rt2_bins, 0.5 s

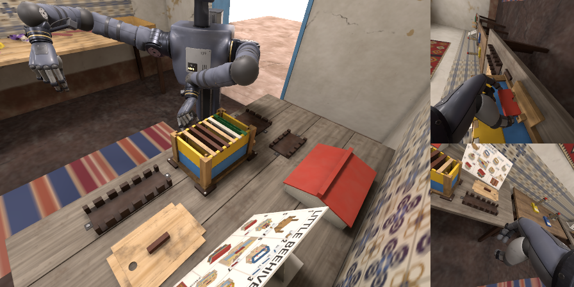R 520 -381 297, 0 0 -100, 82 57 0, 22, tips 15 29 124, 24 65 126, 6 66 126, -10 40 66, -21 39 60. L 383 42 81, 34 51 -79, -83 55 0, 43, tips 15 -7 124, 15 -86 126, 6 -44 66, -10 -40 58, -21 -40 53. Base. Camera 1048 266 635, -73 -13 -67, -21 98 4

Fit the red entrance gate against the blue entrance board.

0 128 128 128 128 128 128 198 128 128 128 128 128 128 128 128 128 128 128 128 128 128 128 138 147 126 128 128 128 179 128 131 129 128 125 129 128 127 127 127 127 128 128 127 127 128 128 128
